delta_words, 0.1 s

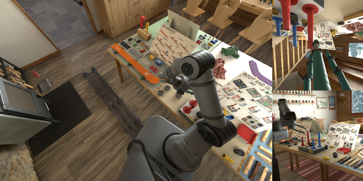R 455 607 285, 91 38 -16, -13 64 76, 54. Base. Camera 827, 0 90 44, 100 0 0

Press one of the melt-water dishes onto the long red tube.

R right 9 up 2 away 15 tipaway 9 cw 4 tipleft 11 B500500500
